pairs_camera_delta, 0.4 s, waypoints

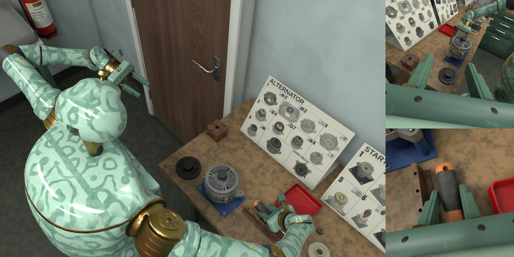R 284 328 1323, -40 0 92, 80 -49 35, 33. L -195 -151 1281, 83 55 1, -47 71 -53, 54. Base. Camera 1283, -3 -60 -80

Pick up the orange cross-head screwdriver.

R: position x=-52 y=-94 z=-94 rotation rx=+16.6 ry=-12.3 rz=+5.1 grip=-33 | L: position x=+106 y=+84 z=-28 rotation rx=-15.6 ry=-16.6 rz=+4.3
